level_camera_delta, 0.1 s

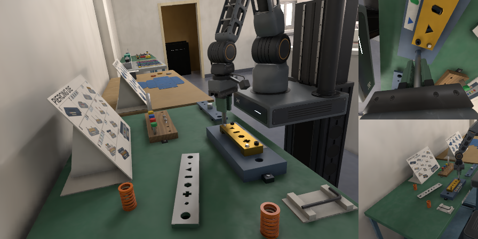R 130 258 777, -1 100 0, -75 -1 -66, 15. Base. Camera 371, -4 34 94, 99 11 0

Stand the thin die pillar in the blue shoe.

R501518501500500500485 B500500500
